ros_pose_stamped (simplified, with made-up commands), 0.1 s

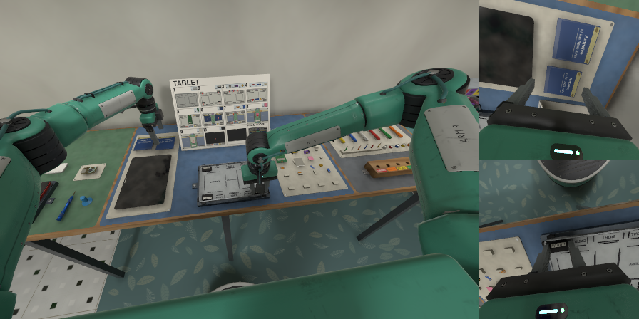R 479 -134 21, 0 -9 -100, 1 100 -9, 37. L 796 258 65, -1 0 -100, 100 -1 -1, 98. Base. Camera 132 -11 573, 67 -10 -74, -14 -99 0
right_pose: {position: {x: 0.4789, y: -0.1337, z: 0.0211}, orientation: {x: -0.003, y: -0.999, z: 0.046, w: 0.001}}
right_gripper: {position: 0.0374}
left_pose: {position: {x: 0.7964, y: 0.2581, z: 0.0645}, orientation: {x: -0.710, y: -0.704, z: 0.003, w: 0.004}}
left_gripper: {position: 0.0980}
base: {forward: 0.0000, left: 0.0000, turn_left: 0.000}

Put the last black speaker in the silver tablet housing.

right_pose: {position: {x: 0.4787, y: -0.1335, z: 0.0207}, orientation: {x: 0.001, y: -0.999, z: 0.046, w: 0.001}}
right_gripper: {position: 0.0404}
left_pose: {position: {x: 0.7964, y: 0.2583, z: 0.0645}, orientation: {x: -0.710, y: -0.704, z: 0.003, w: 0.004}}
base: {forward: 0.0000, left: 0.0002, turn_left: 0.000}
